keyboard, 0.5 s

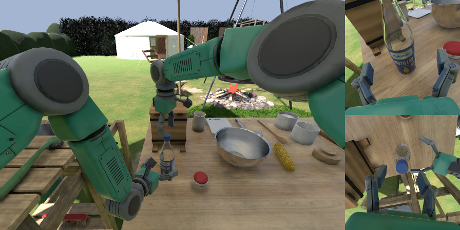R -23 301 464, 1 100 -1, -47 0 -88, 64. L -44 456 418, 41 29 86, 90 -1 -43, 116. Base. Head 0 27. Camera 567, 0 46 89, 100 0 0

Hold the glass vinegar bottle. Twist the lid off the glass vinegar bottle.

R> a1 f28 w1 e1 L> d21 f14 w46
